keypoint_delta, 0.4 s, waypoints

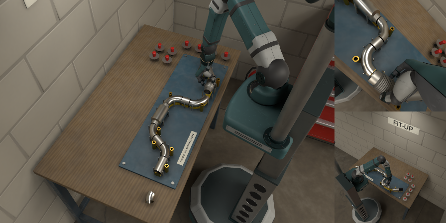R 224 1215 1098, 55 80 -24, -73 60 32, 26, tips 14 18 124, 15 74 125, 6 45 63. Base. Camera 2162, 0 80 60, 100 0 0

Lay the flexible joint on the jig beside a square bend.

R500507501489510505511492495t502527493i503474493m500500500 B500500500
